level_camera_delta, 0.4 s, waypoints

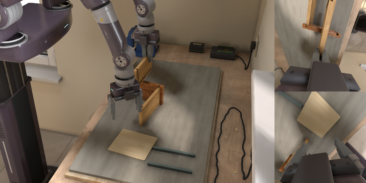R -46 717 1001, 0 100 1, -90 0 -43, 94. L 43 641 1284, 6 100 1, -92 5 39, 11. Base. Camera 846, 0 53 85, 100 1 0

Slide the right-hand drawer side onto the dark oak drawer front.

R522539449500435499500 L417508452501508506489 B500500500
